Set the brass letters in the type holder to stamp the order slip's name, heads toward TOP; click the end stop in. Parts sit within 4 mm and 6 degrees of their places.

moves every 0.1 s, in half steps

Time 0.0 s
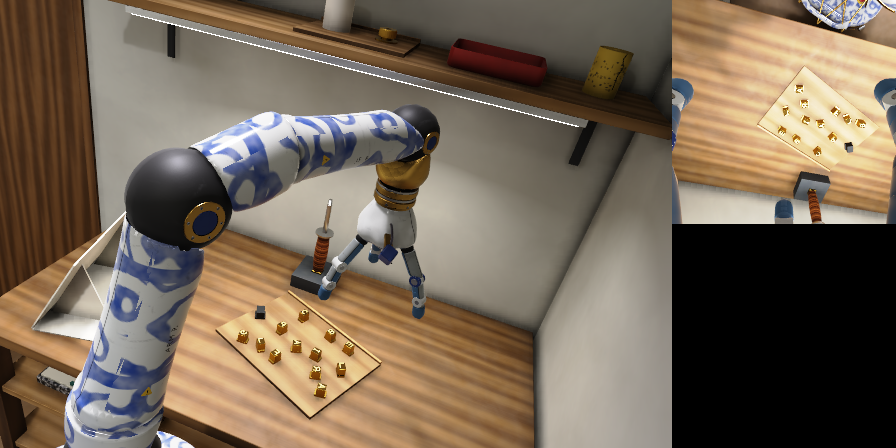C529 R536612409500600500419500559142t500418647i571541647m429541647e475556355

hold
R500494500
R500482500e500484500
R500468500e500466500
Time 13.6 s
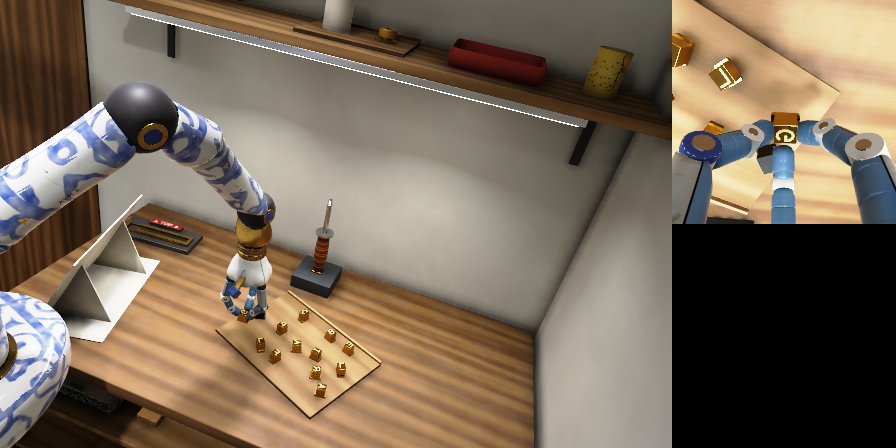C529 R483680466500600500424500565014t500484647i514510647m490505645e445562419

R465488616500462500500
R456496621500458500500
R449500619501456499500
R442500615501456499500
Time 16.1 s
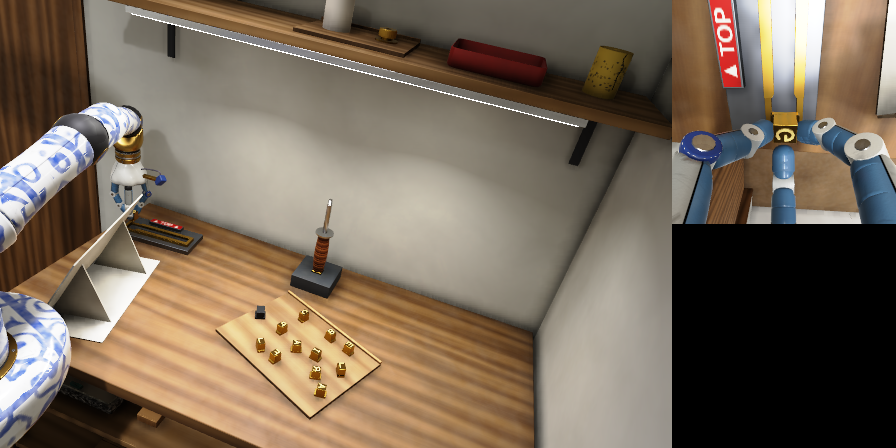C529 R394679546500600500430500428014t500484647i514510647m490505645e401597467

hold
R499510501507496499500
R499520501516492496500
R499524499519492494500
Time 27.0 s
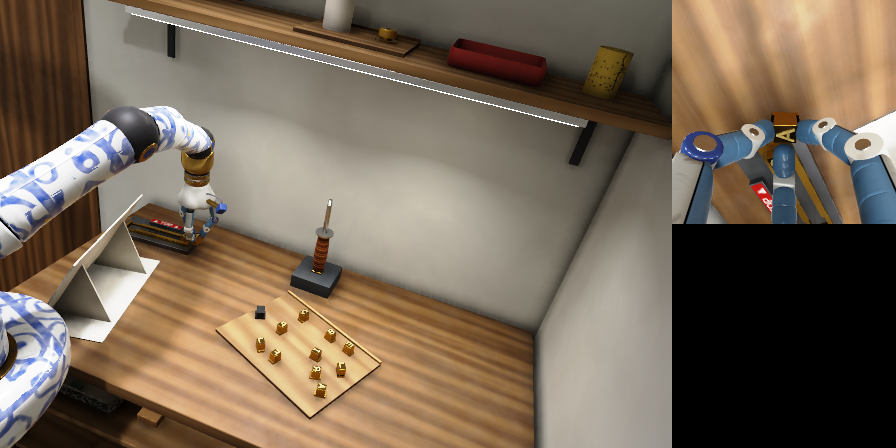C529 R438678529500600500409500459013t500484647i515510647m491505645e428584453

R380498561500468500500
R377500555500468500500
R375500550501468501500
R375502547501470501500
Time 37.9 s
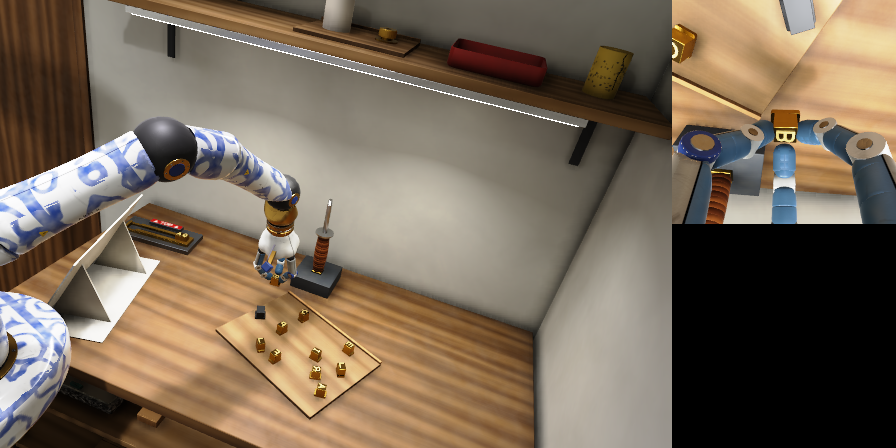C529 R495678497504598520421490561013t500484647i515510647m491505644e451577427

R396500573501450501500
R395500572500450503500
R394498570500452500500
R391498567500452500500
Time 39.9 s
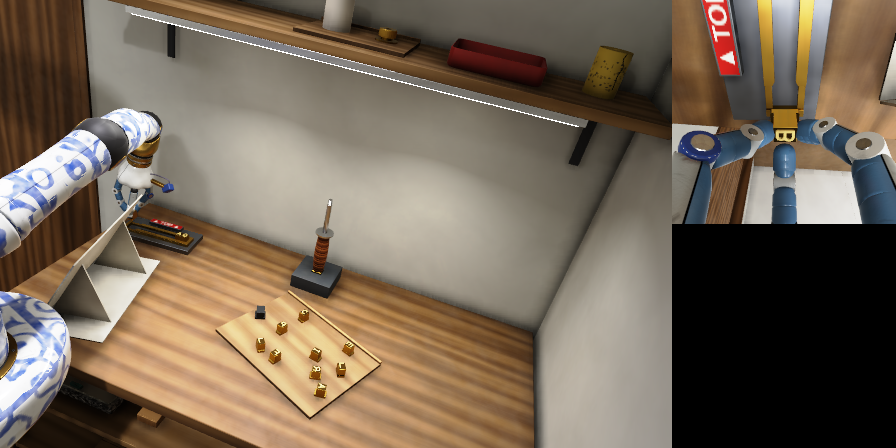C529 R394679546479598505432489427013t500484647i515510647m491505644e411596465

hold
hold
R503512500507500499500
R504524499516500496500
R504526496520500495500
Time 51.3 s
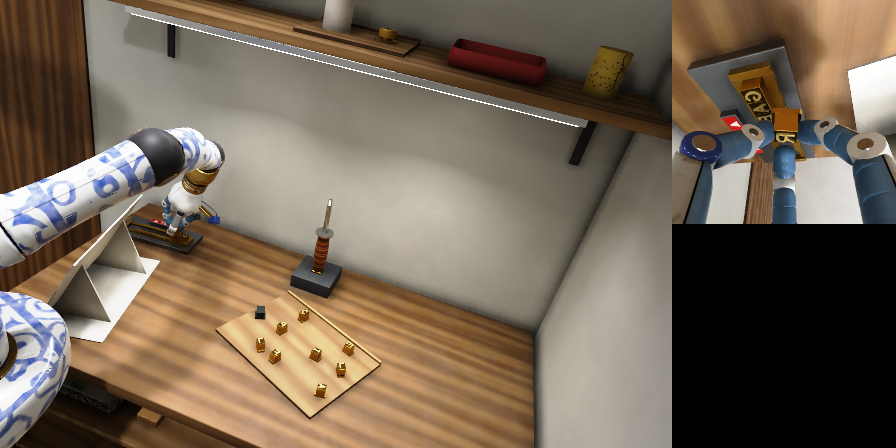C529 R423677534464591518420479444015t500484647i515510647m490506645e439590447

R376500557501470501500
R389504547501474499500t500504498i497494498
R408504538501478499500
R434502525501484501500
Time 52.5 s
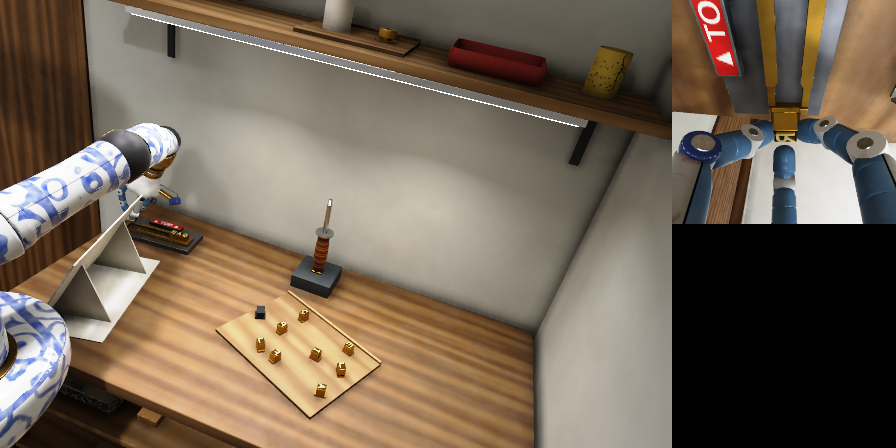C529 R395681546461591514435484426015t500484647i516509647m490506645e423598460

R500522494519500497500
R497516494513500496500
R499512496509500498500
R499506496
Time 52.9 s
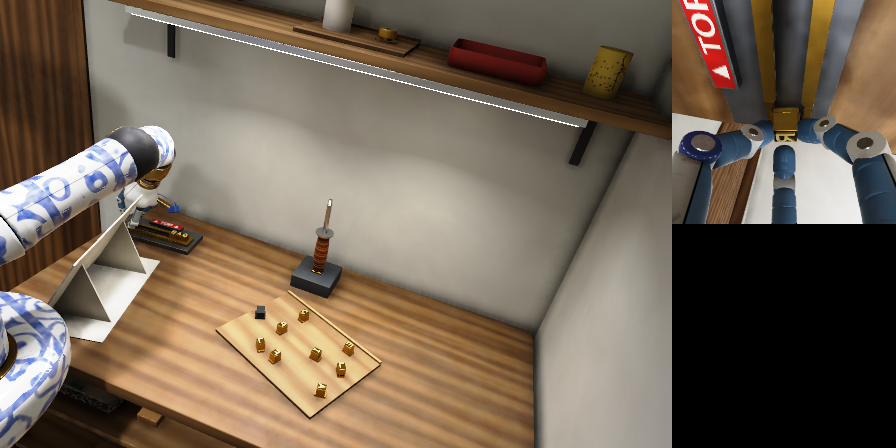C529 R395685545463590523435493424015t500484647i516509647m490506645e428595457

R499502493500500500500
R500500494493500501500i496496498
R501502499484500504500
R501504507478500506500
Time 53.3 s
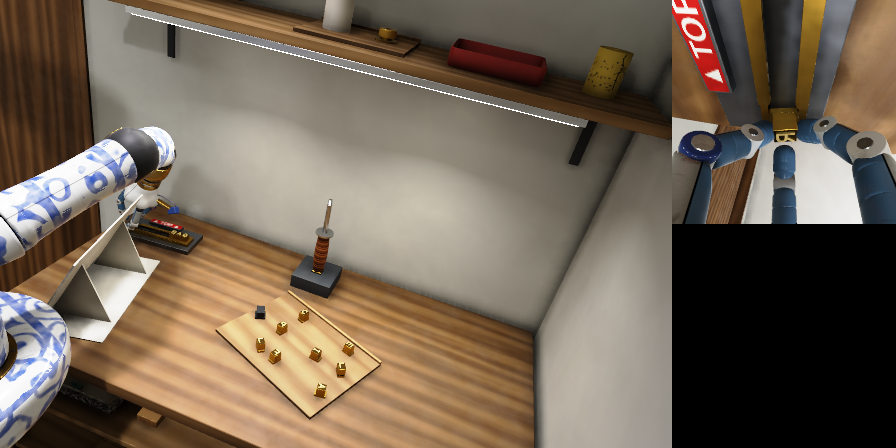C529 R395685545462590519435489425015t500484647i516509647m490506645e427597458

R500506508477500505500t500503499i497497499
R500502506486500502500t500501500i499499500
R500498503t500499500i501500500m499500500
Rt500499500m499501500
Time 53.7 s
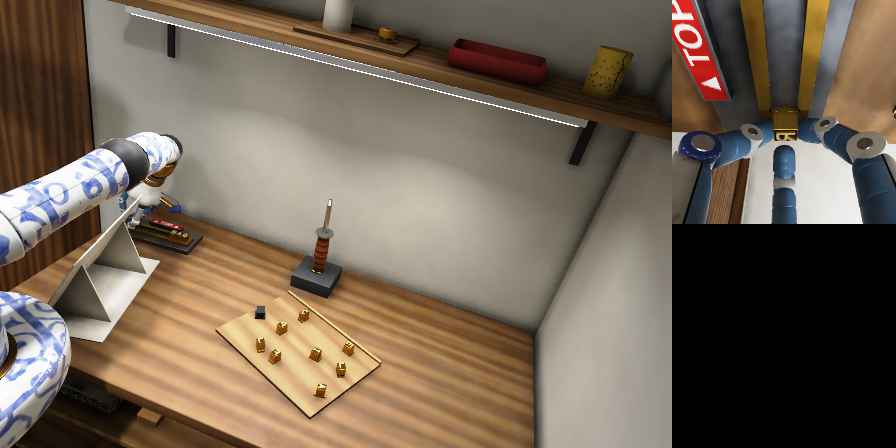C529 R395686546460591510435479427016t500483647i517510647m490506645e421604462

R501498501499500499500t500498499i502501499m498501500
R500498500496500484500t500498499i502501499m497502500
R501498499493500471500t500494500i505503500m494504501
R503498497490500463500t500494500m492504501
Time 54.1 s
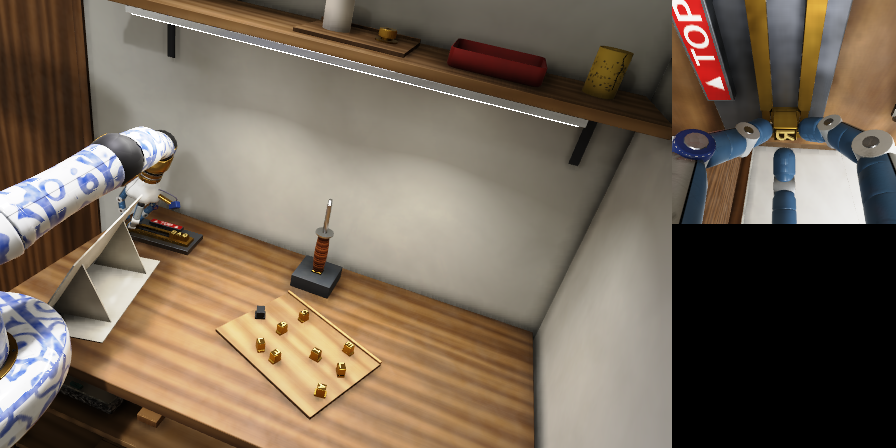C529 R395686546469595507433484427023t500480646i519512647m486508645e417601463

R506500497492500461500i503501500m493504501
R507498499490500460500t500498500
R509500498490500463500m497501501
R513500496494500476500
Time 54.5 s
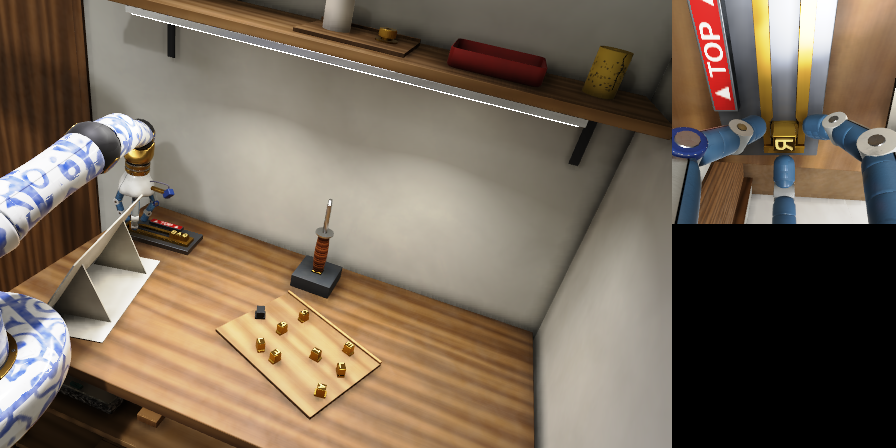C529 R398686545495600501431497428033t500475646i522513647m479512646e406600467

R520500492
R527500491
R529500493
R533500492
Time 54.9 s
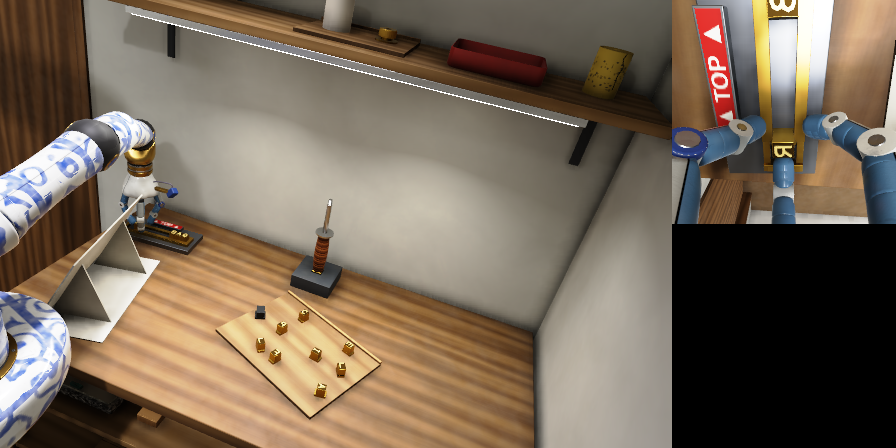C529 R403686544499600500431500428034t500475647i522513647m478512647e407598466

R537500490
R547500489
R553500487
R559498484
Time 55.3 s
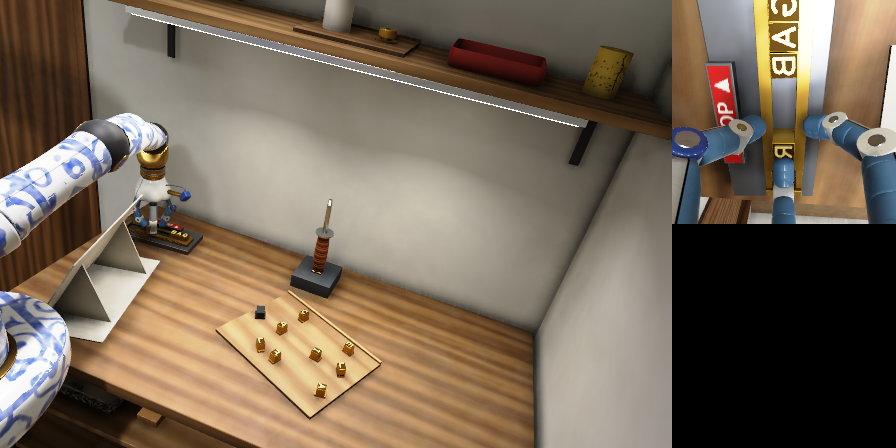C529 R412686541499600500431500428034t500475647i522513647m478512647e413597464

R554498485
R544498489
R530500491
R517500495
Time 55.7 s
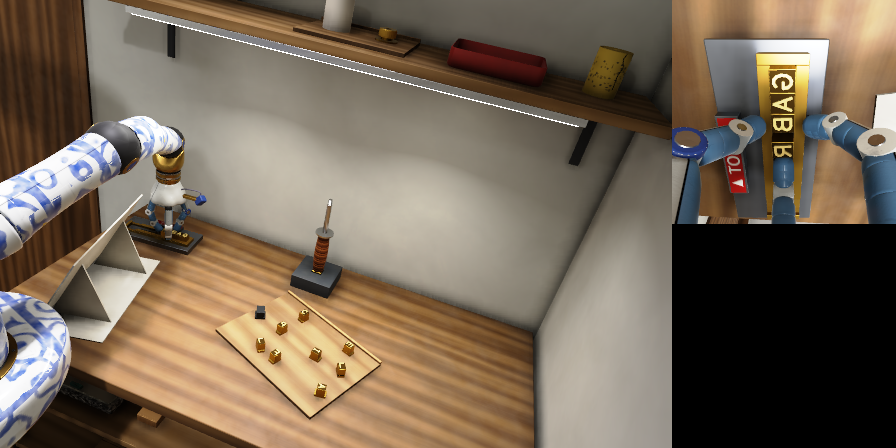C529 R421686539499600500431500428034t500475647i522513647m478512647e418596462

R511500498
R509500498
R507500499
hold
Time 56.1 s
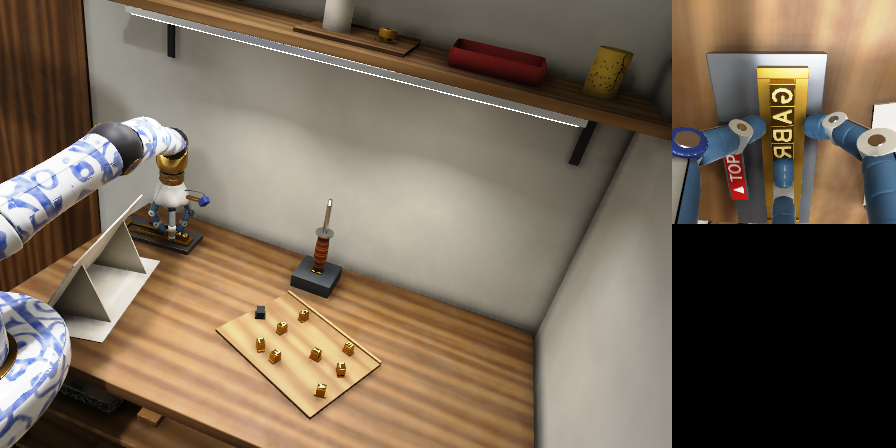C529 R423686539499600500431500428034t500475647i522513647m478512647e418596462

hold
Rm501500500
hold
R501498499t500502500i498499500
R501490499t500503499i495497498m505497498
R501482499t500503499
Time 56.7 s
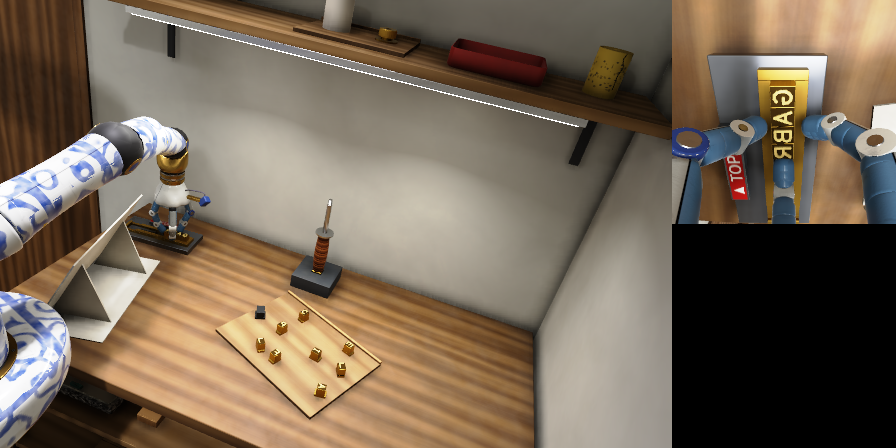C529 R424685539499600500431500428032t500477646i520512646m478513647e419596462

R503478494500502500500t500503499m506497498
R509478489500506500500
R527482476500514500500t500499501i502501502m498501501
R547492460500524500500t500498501
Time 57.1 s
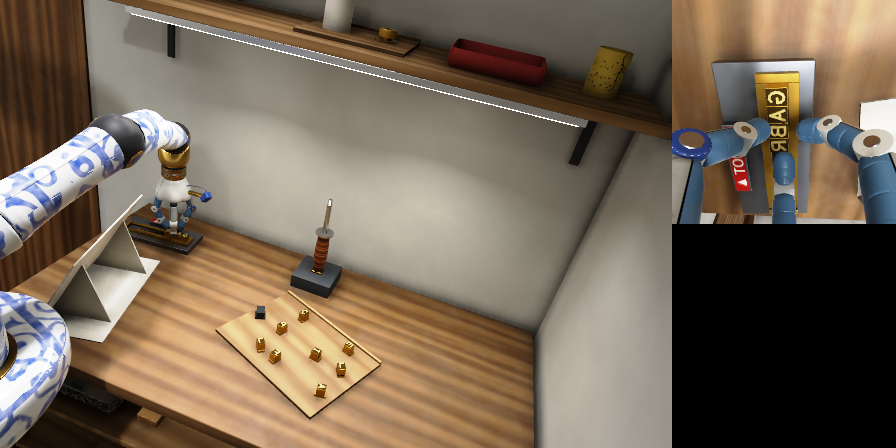C529 R426681536500600500428500431024t500479646i518510645m483510645e421591459

R571496438500536500500
R587496423499546501500
R597496414499552501500
R602498410499554501500
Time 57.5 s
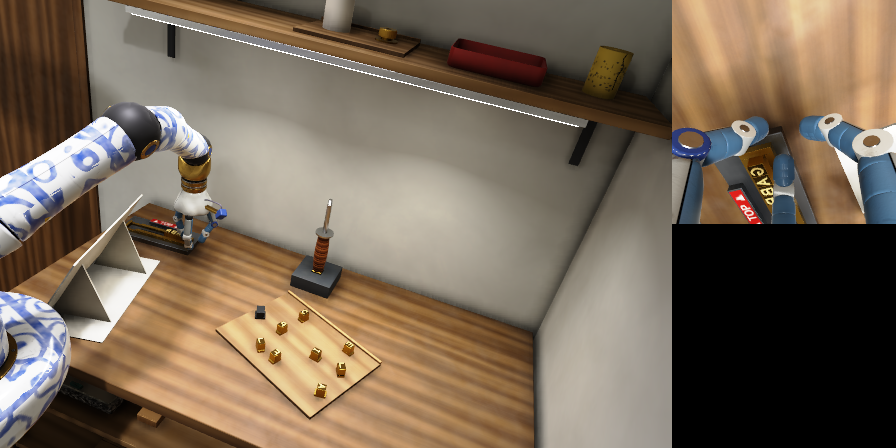C529 R443681521500600501410500457029t500478646i520511647m480511646e431581449

R603500408497552500500
R605500407497554500500
R602498410500554500500
R602500410500554500500
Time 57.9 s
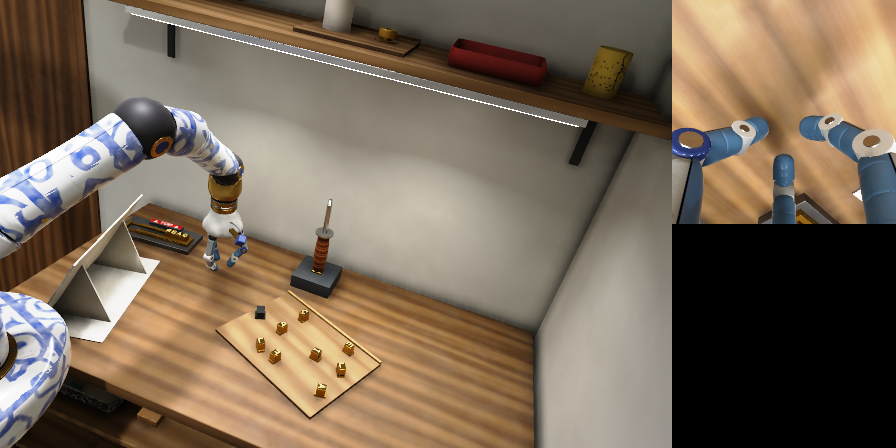C529 R464681502500600501400500494029t500478646i520511647m480511646e440574438

R603500408499554501500
R603500408499554501500
R606498408499554499500
R603498408499554499500
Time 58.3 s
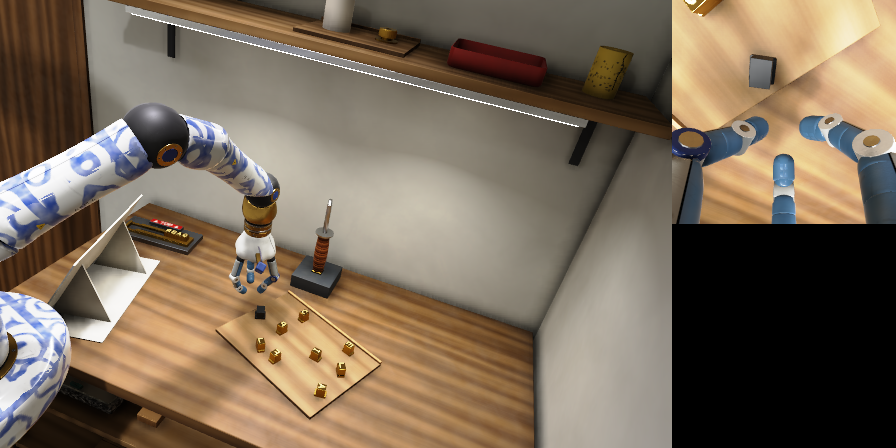C529 R486681483500600501406500533029t500478646i520511647m480511646e448573428

R602500410499554501500
R602500410500554500500
R600502411500552500500
R597504414499550499500
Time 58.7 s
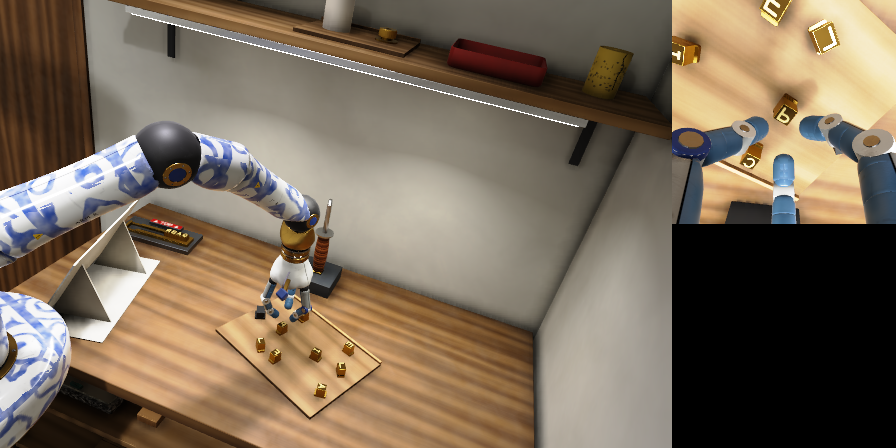C529 R507681464499600501425499567029t500478646i520511647m480511646e455576419

R590510423499546499500
R572516437500538500500
R550514454500528500500
R531506472499516499500
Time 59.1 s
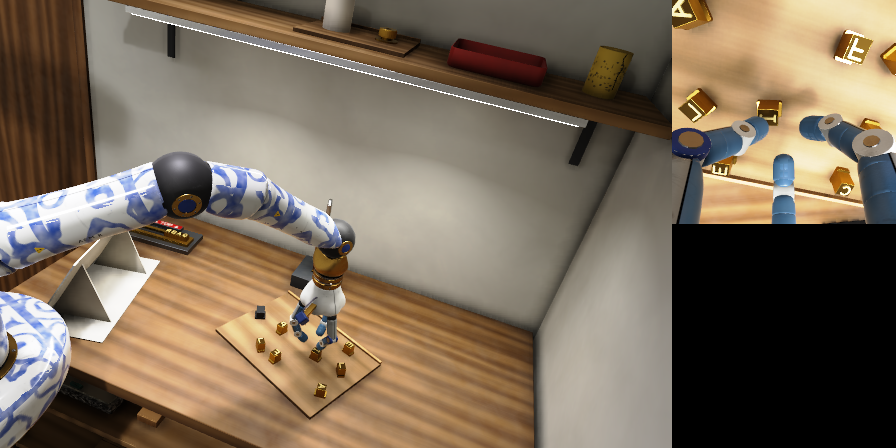C529 R523683451499600500447499585029t500478646i520511647m480511646e461584414

R513502488499508499500
hold
hold
R500498500
hold
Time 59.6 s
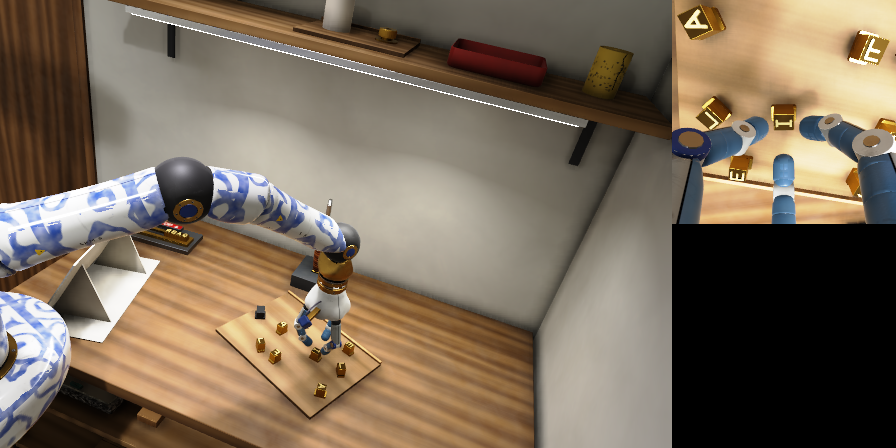C529 R525684449499600500450500587029t500478646i520511647m480511646e461585414

hold
R501504501500498500500
R503510503
R503518503
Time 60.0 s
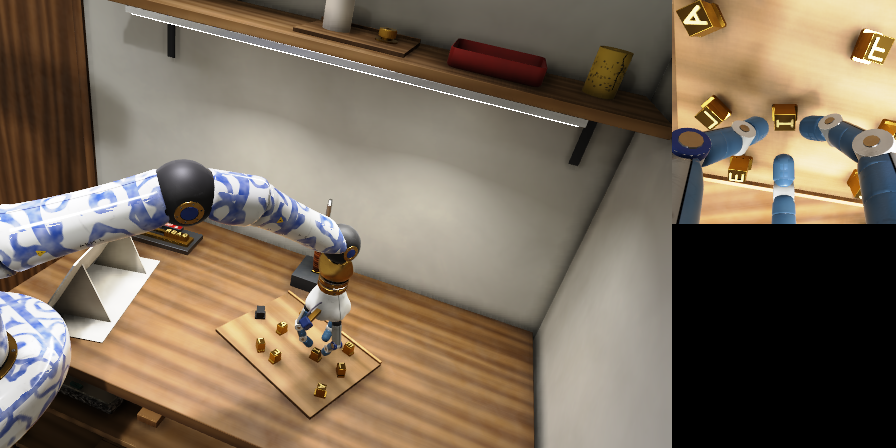C529 R525685450499600500449500586029t500478646i520511647m480511646e461586414

R501520501
R500518500
R500512500t500502500i497498499m502499500
R499508501t500508500i495497499m507496500
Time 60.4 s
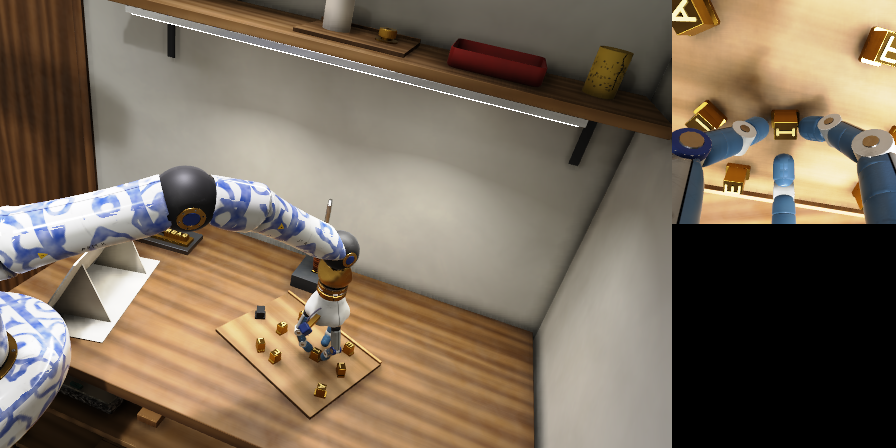C529 R525688450499600500449500586026t500479646i518510647m481511646e462589414

R499504501t500510500i495497500m509495500
Rt500505500i496498500m504498500
Rt500501500i499499500
Rt500503498i495496497m503499498
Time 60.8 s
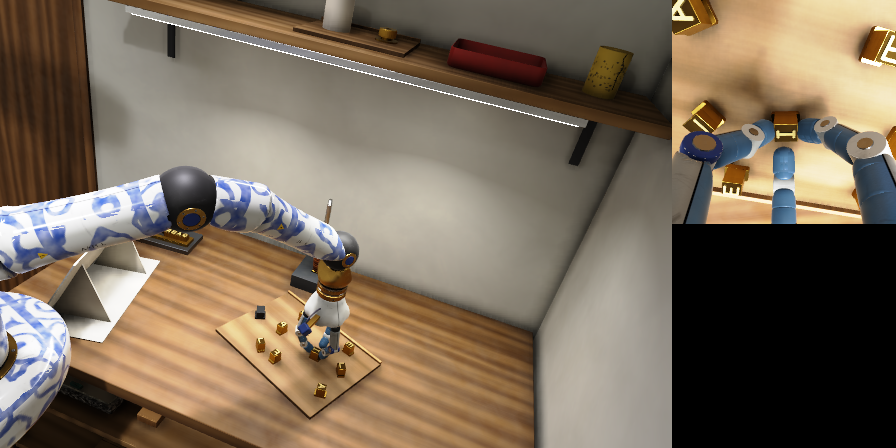C529 R525689450499600500449500586017t500484647i516510647m487507646e462589414

hold
Rt500505498i495496497m504498498
R500490500i496495498
R500480500
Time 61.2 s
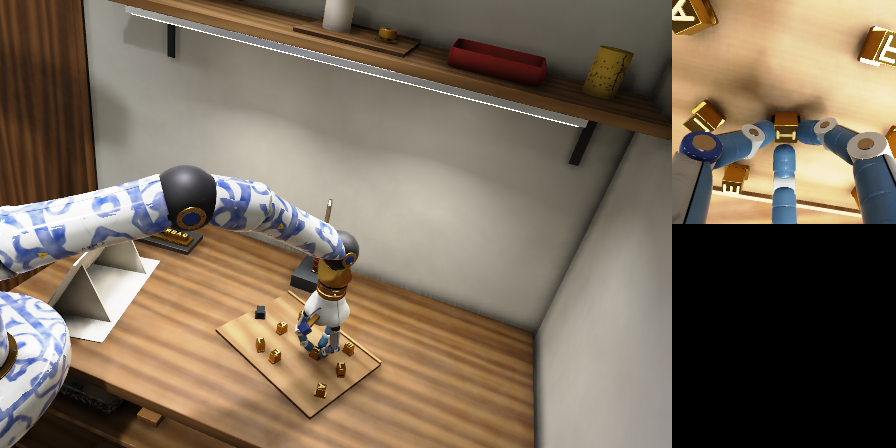C529 R525688450499600500449500586014t500484647i515510647m491506644e462589414

R500470500
R498464504501498499500
R489468518500492500500
R476474536500486500500
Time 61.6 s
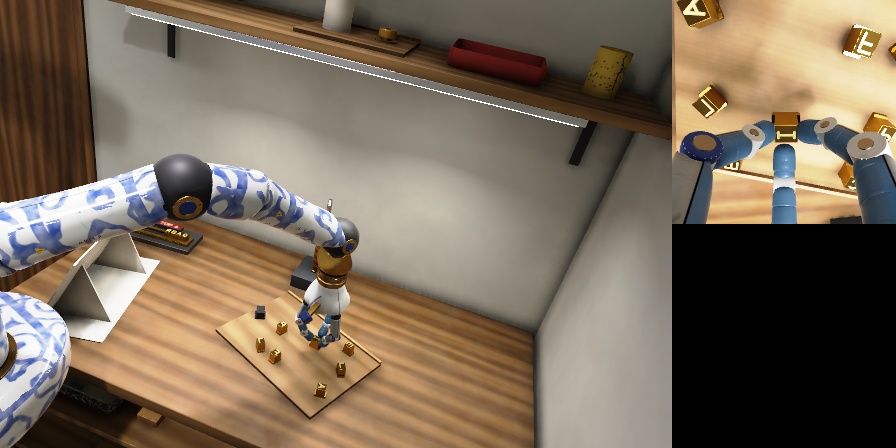C529 R524681452500600500446500584013t500485647i515510647m491505644e461584414

R459480562500478500500
R443480582500470500500
R429488597500464500500
R422496604500460500500
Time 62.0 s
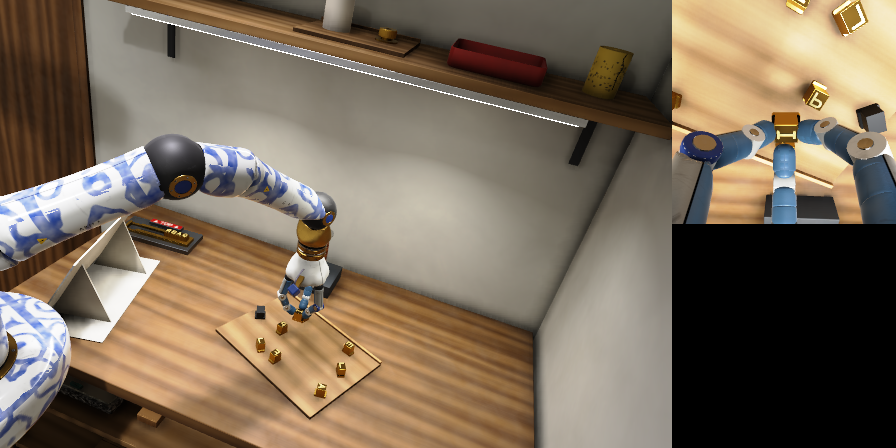C529 R511678470500600500429500570013t500485647i515510647m491505644e456580421

R418498602500458500500
R412498602500458500500
R411498595501458501500
R407500594501458501500
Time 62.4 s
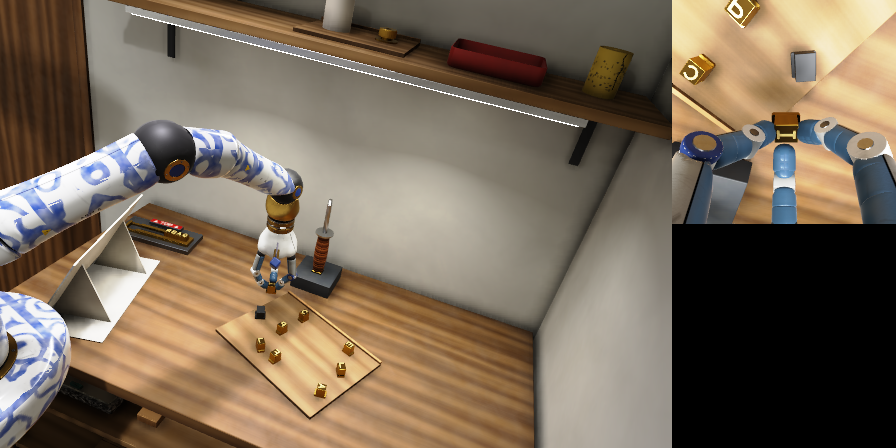C529 R493678490500600500411500545013t500485647i515510647m491505644e449580431

R405500589500458500500
R403498589500458500500
R401498585500458500500
R397498580501458501500
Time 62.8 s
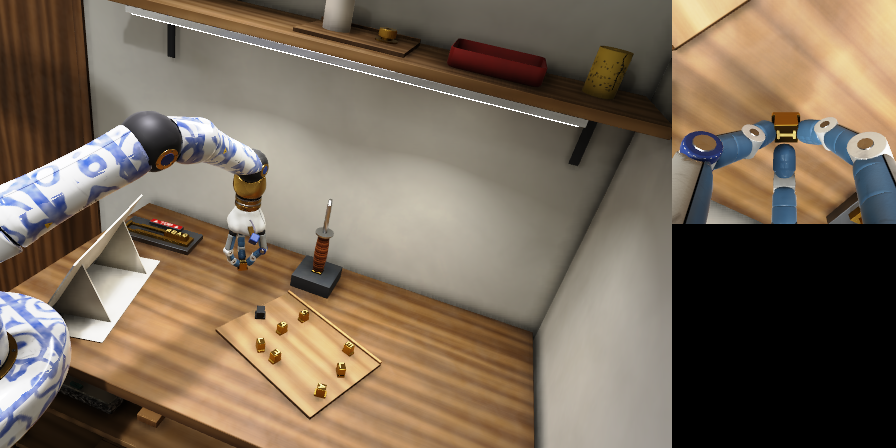C529 R473678509500600500401500516013t500485647i515510647m491505644e441581441

R396500573501458501500
R392498572500458500500
R389500571500458500500
R388498567503458500500
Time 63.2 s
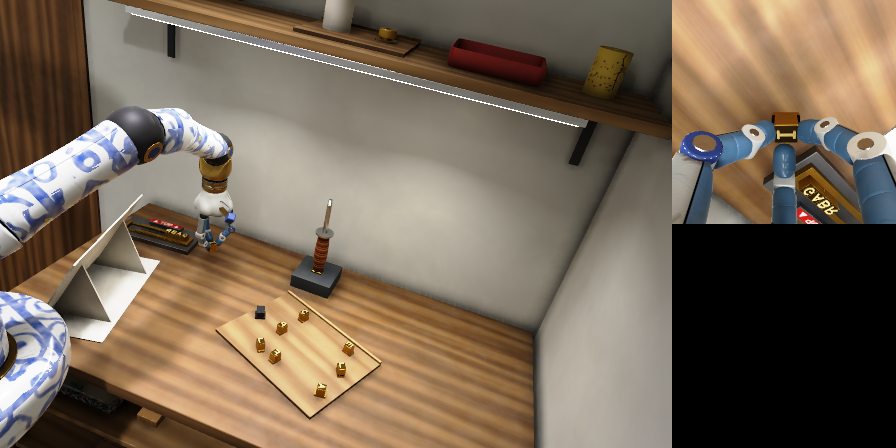C529 R450678524500600500401500485013t500485647i515510647m491505644e432583450

R385500561503458500500
R384498557500458500500
R380498556500458500500
R377500553500458500500
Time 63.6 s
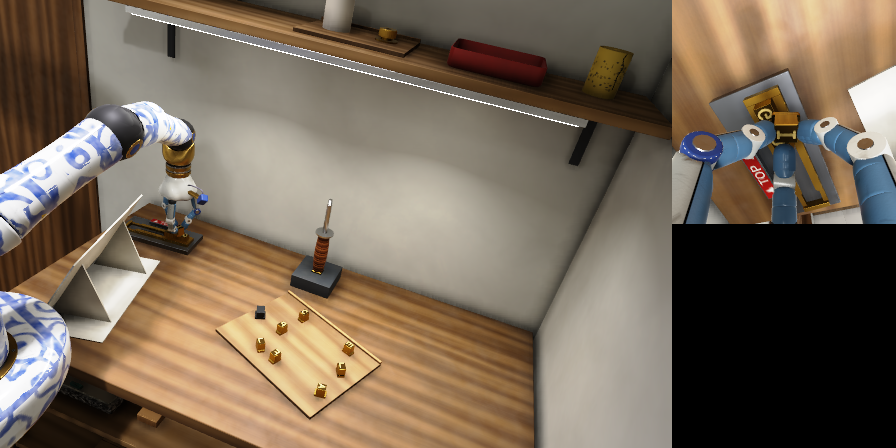C529 R425678536500600500410500456013t500485647i515510647m491505644e420587459

R378500547503460500500
R378500544501460501500
R388500537500464500500
R407506528500470500500i496493497
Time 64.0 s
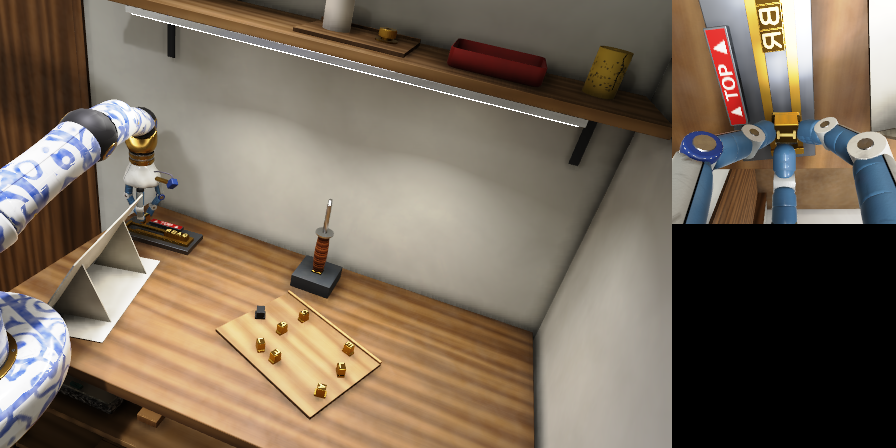C529 R401678544500600499425500433013t500485647i515510647m491505644e406593465

R437504520503480500500
R461500511503488500500
R480500505
R496500501500498500500
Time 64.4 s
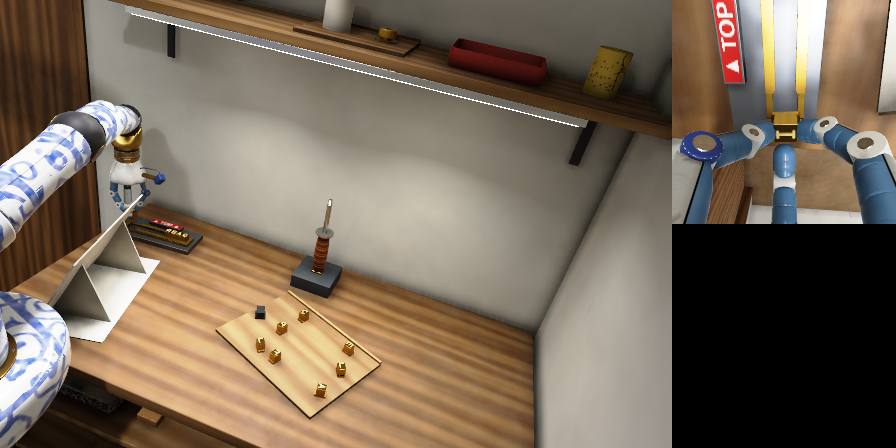C529 R394679546500600501431500428013t500484647i516510647m491505644e400596467

hold
hold
R500510500507500499500
R500522500516500496500
